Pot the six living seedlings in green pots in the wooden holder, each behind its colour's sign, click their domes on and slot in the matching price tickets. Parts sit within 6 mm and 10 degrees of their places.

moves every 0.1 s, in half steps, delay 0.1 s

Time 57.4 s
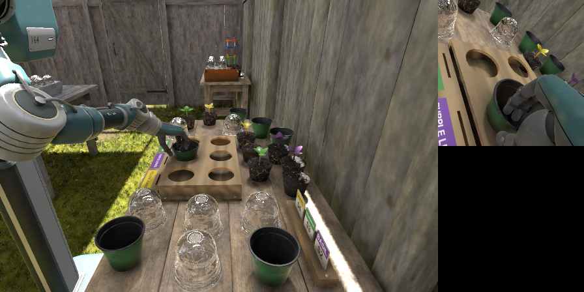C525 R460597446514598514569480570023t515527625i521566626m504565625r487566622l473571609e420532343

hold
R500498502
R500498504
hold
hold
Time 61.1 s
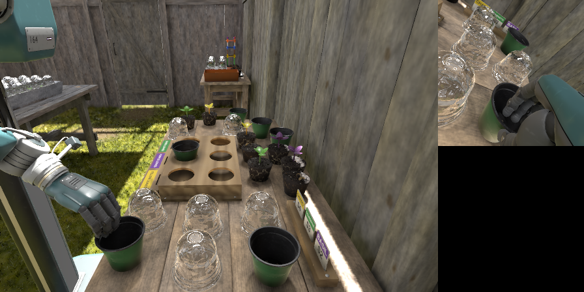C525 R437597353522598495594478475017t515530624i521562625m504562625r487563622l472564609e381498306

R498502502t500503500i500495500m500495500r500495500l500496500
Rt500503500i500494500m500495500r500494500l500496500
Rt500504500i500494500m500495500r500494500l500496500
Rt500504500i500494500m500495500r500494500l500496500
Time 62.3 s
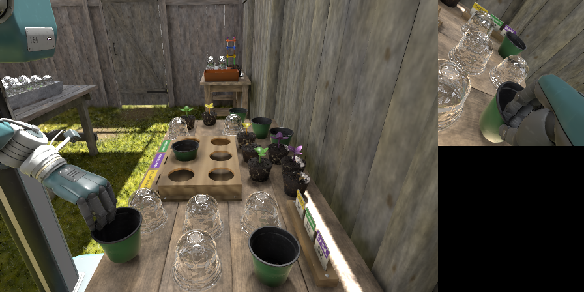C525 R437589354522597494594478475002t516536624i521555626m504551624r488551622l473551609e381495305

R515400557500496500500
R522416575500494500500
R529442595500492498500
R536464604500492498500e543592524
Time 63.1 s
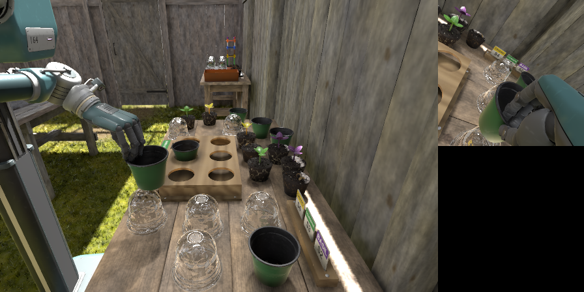C525 R447568385522598496596478482001t516536624i521554626m504551624r488552622l473550609e392511312

R534522610500492498500e561590585
R534526610500492498500
R534532604500492500500
R529540595500492500500
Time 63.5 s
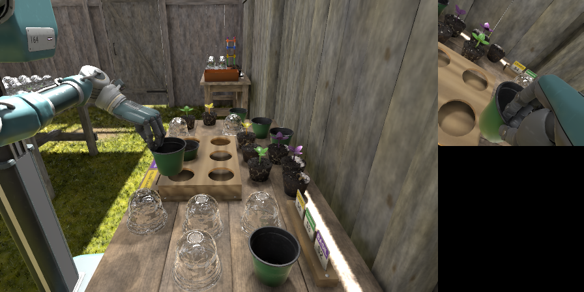C525 R456573410522597497597478488001t516536624i521554626m504551624r488552622l473550609e404530329

R520546571
R510548543e510522536
R503534520502498500500
hold
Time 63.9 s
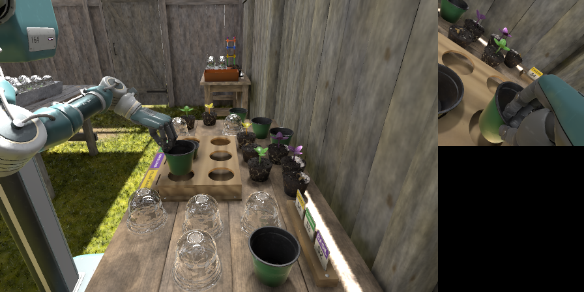C525 R460582422522597497597478491001t516536624i521554626m504551624r488552622l473550609e409540343

hold
hold
hold
R496528500498500498500
R496556500t499508498i499494498
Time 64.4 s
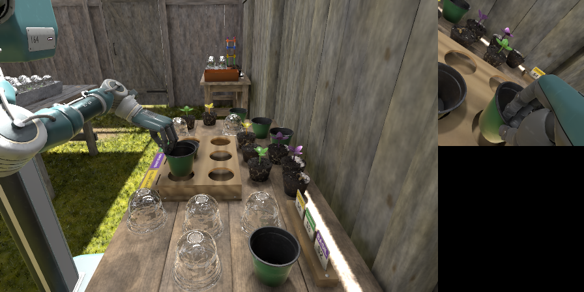C525 R460583423522597498597478492001t516536624i521554626m504551624r488552622l473550609e409540343

R494568500t500503499i500498499r500499500
R498556500t500499500i500501500m500501500r500501500l500501500
R498534500t500499500i500501500m500502500r500502500l500502500
Rt500498500i500502500m500503500r500502500l500503500
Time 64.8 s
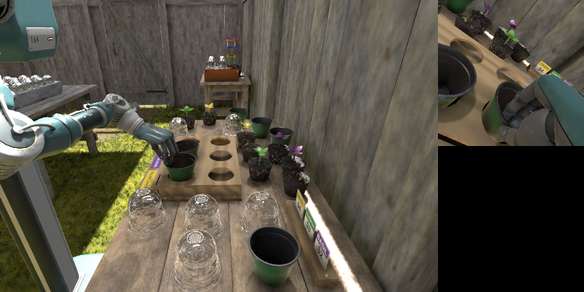C525 R459594422523597497597477492003t516535624i521555626m504551624r487553622l473550609e406543344

R498502502t500498500i500502500m500503500r500503500
Rt500495500i500507500m500508501r500507500l500508500
Rt500494500i500509500m500510501r500508499l500514501
Rt500496500m500509501r500509500l501519500
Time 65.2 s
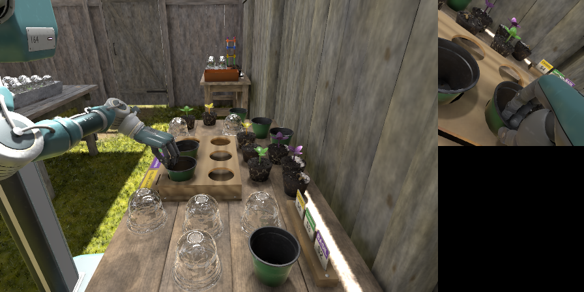C525 R460596422523597497597477492010t516532624i521559626m504556624r488557622l473554609e406543344

Rl501512499
Rl500503499
Rl499498500
R500480498t499499500m500502500r500501500l499499501e510490493
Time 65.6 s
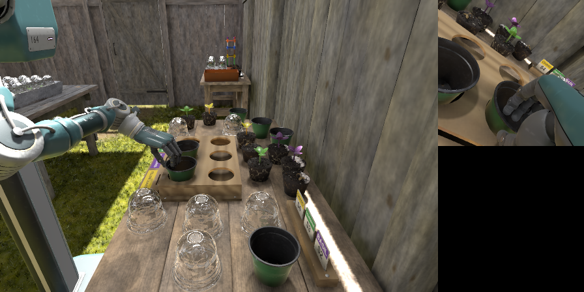C525 R460596422523597498597477492022t516528624i521566626m504565625r488565622l473570609e406543344

R504450492e515480485
R518434471r500501500e516464465
R541446442500496500500
R558466417500494500500
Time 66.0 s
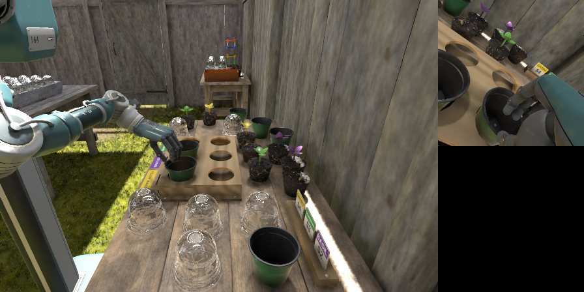C525 R461588420523597498597477492024t515527624i521566626m504566625r487566622l472569610e408539341

R563480406500494498500
R563488404500494498500
R565492406500494500500e489430441
R565494404500494500500e489434449
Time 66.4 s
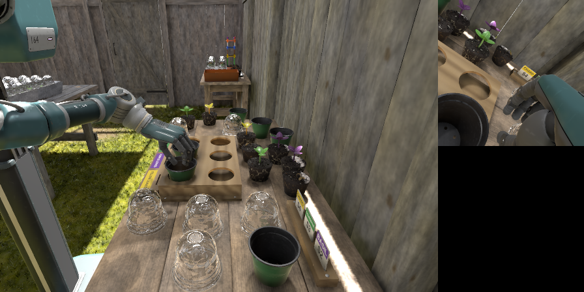C525 R474584402523597498597477496024t515527624i521566626m504567625r487567622l472569610e406527327

R565496404500494500500e488442459
R565498404500494500500e488450467
R565498404500494498500e493456474
R565500404500496498500
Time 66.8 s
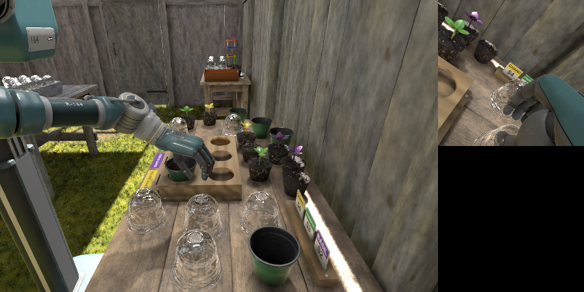C525 R487583382522597499597478500024t515527624i521566626m504567625r487567622l472569610e404515319

R565500404500496500500
R565498406502494500500
R565500404500494498500
R563504406500494498500
